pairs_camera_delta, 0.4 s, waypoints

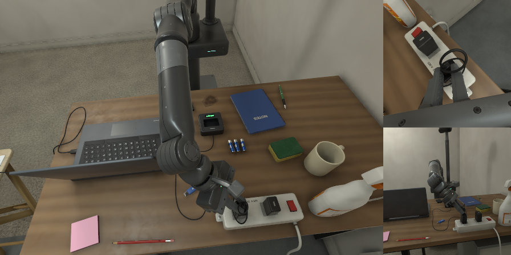R 121 195 497, 66 62 43, -37 76 -53, 15. Camera 632, -4 -59 -81

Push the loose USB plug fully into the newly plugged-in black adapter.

position x=-7 y=-11 z=-9 rotation rx=+0.0 ry=-0.2 rz=+0.1 grip=+15
